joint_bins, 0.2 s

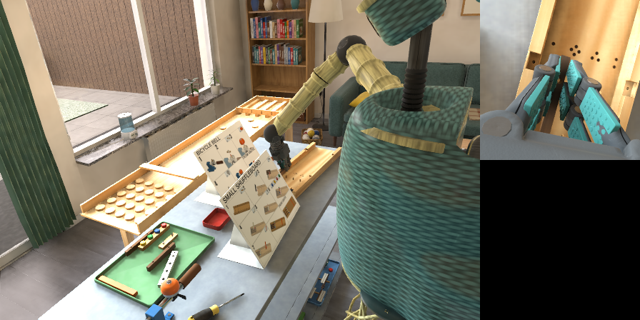R joints 121 48 17 100 84 58 138, 686 -578 82, -3 -43 -90, -100 3 1, 11. Torso joints 775. Base. Camera -88 845 928, 53 -72 -44, -82 -56 -8

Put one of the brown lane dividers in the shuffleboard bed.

127 128 128 128 128 127 128 0 128 128 128 128
